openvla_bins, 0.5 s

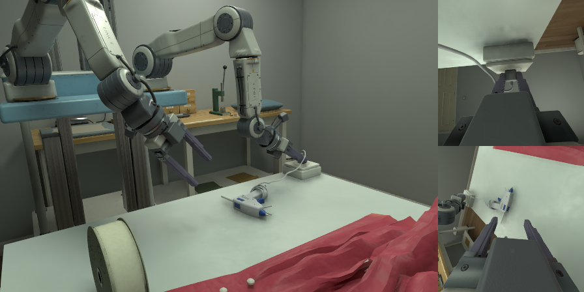R -44 52 728, 58 64 50, -41 76 -51, 60. L 273 41 1081, 73 40 55, -52 -18 83, 25. Camera 1242, -4 -97 -23

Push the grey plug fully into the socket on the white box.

128 128 127 128 128 128 191 127 127 127 128 128 128 1
